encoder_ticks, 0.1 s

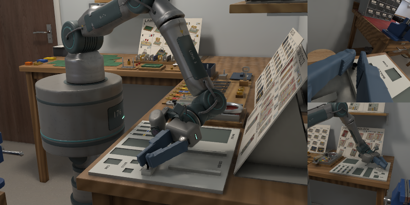R joints 28 63 83 -78 74 -35, 462 -498 46, -47 -82 -34, -87 50 1, 9. Torso joints 213. Base. Camera 748 -1232 423, -32 90 -29, 95 32 -3
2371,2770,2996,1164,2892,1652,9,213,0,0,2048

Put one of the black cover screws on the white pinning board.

2371,2775,2996,1163,2891,1656,6,213,0,0,2048
